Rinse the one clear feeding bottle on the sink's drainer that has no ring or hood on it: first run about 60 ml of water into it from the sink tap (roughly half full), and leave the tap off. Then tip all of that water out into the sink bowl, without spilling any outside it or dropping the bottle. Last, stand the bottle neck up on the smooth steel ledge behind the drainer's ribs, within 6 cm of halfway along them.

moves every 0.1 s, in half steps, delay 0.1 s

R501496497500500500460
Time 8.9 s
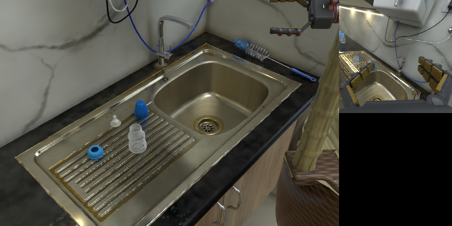C542 R577614492402507519515464592132e634514436

R495500493500500500460
R485504489499500498460
R468514478496500495500
R451522467495500491500
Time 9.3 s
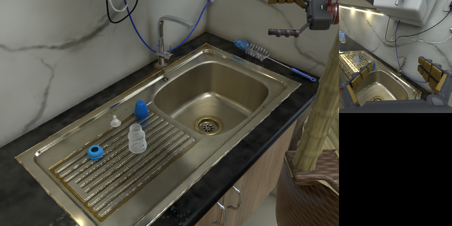C542 R575614491402508519515465592129e633514436

R434530455491500488460
R422536448491502486460
R417540444491502486466
R416540442491500486500
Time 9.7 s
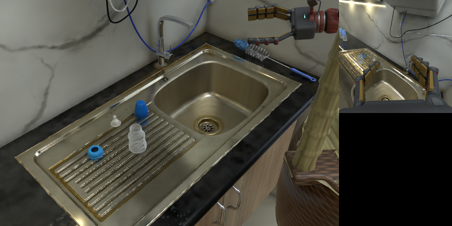C542 R560622482403517518512470594096e626512433

R417540444490500485500
R417540444490500485500
R416542442488500485500
R416540442489502487500
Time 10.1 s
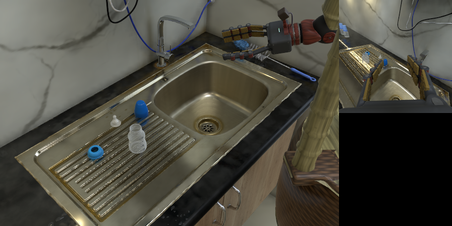C542 R544630472405528517510475596076e613511430

R417538444491502486500
R418540441491500486500
R418540441490500485500
R417540444490500485500
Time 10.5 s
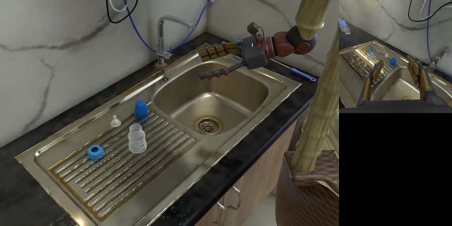C542 R524641458409540514508482598076e599512426

R417538444491500486500
R416540442489500487500
R416538442489502487500
R415538445491502486500
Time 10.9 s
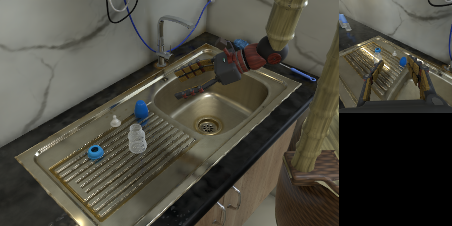C542 R505650447414550511507489599076e584514421

R415538445491500486500
R416538442491500486500
R422536446491500486500
R431530454491500488500
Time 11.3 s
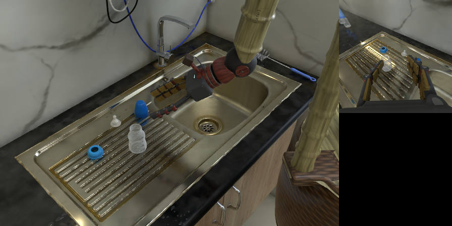C542 R487659435420559508507496600076e569517414

R449520466493500492500
R465512477496500495500
R484504485
R495500493
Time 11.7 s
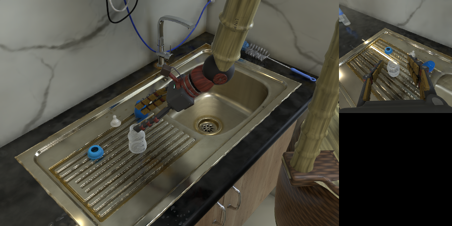C542 R477665429424564506507499600076e561520410

hold
hold
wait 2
R501494497
R503492497
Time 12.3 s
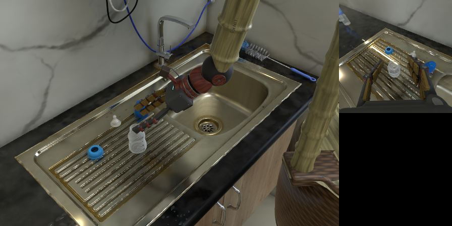C542 R477665428424564505507499600076e560521409

hold
hold
hold
R503498492498500501500
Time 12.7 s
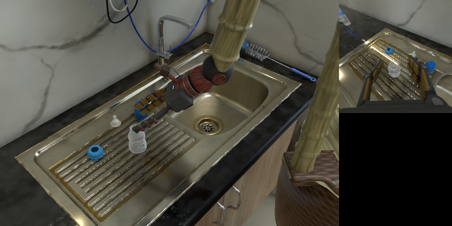C542 R477664428424564505507499600076e560520409

R505500485
R501512487
R493526494
R487544499499500498500
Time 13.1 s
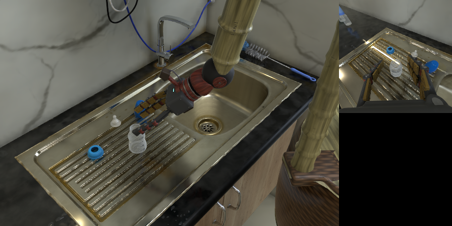C542 R477666426423564505507500600076e559521409

R483552500
R485548499
R487538499
R490526497
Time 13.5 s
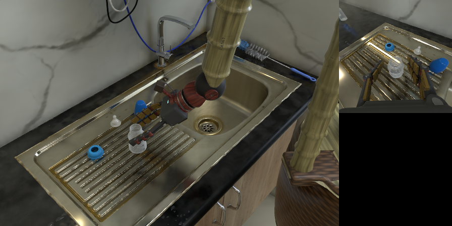C542 R473676427424565505507501600076e552530411

R495518498
hold
hold
hold
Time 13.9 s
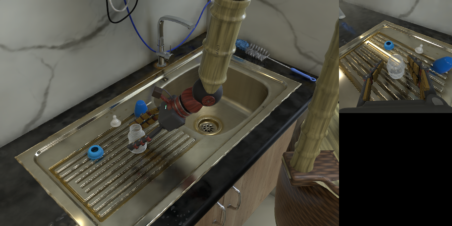C542 R472681427424565505507501600076e549535412

R501496497501500502460
hold
R501498497500500500500
hold
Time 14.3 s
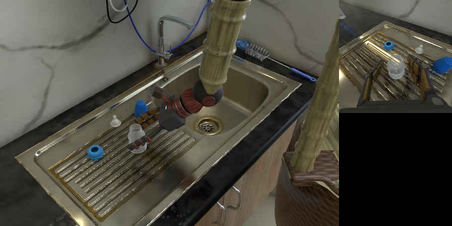C542 R472681427424564505507501600076e549535412

R502496499
hold
hold
hold
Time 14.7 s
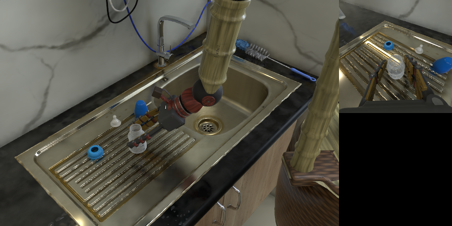C542 R471681427424564505507501600052e549535412

hold
hold
hold
hold
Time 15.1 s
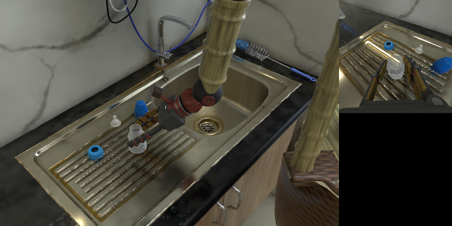C542 R471681427424564505507501600051e549535412

R501486497
R501472497
R502448499
R504430500
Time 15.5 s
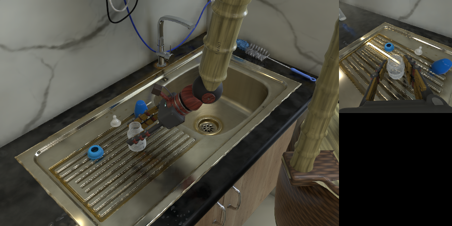C542 R471678427424564505507501600051e550533411

R508422510500502500500
R514428527500506500500
R526450552500510500500
R535472574500514500500
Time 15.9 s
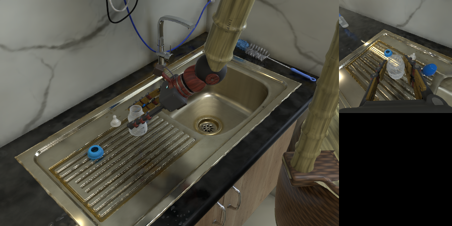C542 R473663431424564507510500600051e559521409

R543488591500520500500
R547494595500522500500
R550498597502522499500
R550498597502522499500
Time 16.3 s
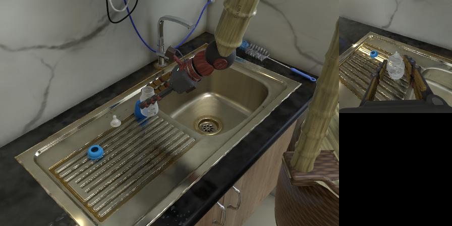C542 R482661450425564517523501597051e565519415

R550498597502522499500
R550500597502522499500
R550508597502522499500
R552516596500520500500
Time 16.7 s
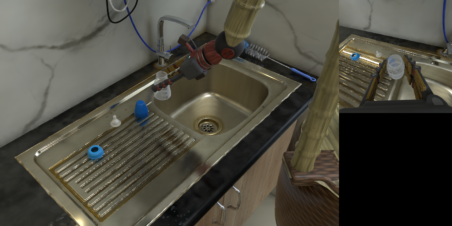C542 R491661469428565527535501593051e570519423

R552528591500520500500
R552538587502520499500
R551550579502518499500e499548558
R551556573503516501500e499556565
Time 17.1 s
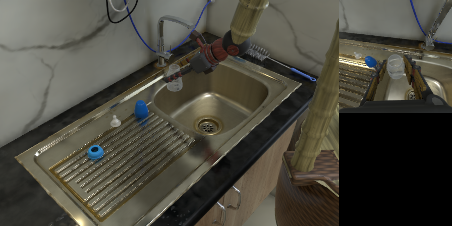C542 R503669491433565537549501587051e573525434

R550564569503514501500
R550570564502514499500
R544576560502512499500
R537580552502512499500
